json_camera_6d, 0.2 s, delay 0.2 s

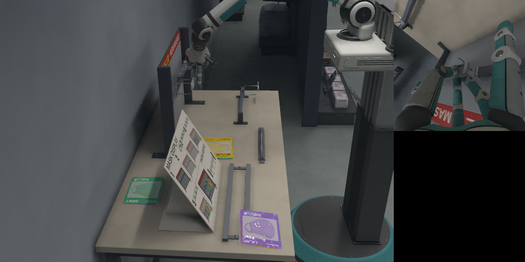R -9 -281 2068, -12 55 83, -99 -17 -3, 0, tips 0 -14 148, 100 -33 140, 5 -1 145, -6 0 144, -89 -29 145. Base. Camera 1057, -5 -88 -48
{"arm": {"position": [-0.009, -0.281, 2.068], "rotation": [-0.120, 0.820, -0.559, -0.986, -0.166, -0.032], "gripper": 0.000, "thumb": [0.000, -0.014, 0.148], "index": [0.100, -0.033, 0.140], "middle": [0.005, -0.001, 0.145], "ring": [-0.006, 0.000, 0.144], "little": [-0.089, -0.029, 0.145]}, "base": [0.000, 0.000, 0.000]}

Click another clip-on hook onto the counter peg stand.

{"arm": {"position": [-0.005, -0.284, 2.068], "rotation": [-0.121, 0.814, -0.568, -0.981, -0.185, -0.056], "gripper": 0.008, "thumb": [0.000, 0.013, 0.132], "index": [0.100, -0.033, 0.140], "middle": [-0.008, -0.011, 0.134], "ring": [0.006, -0.008, 0.135], "little": [-0.090, -0.029, 0.145]}, "base": [0.002, 0.000, 0.000]}
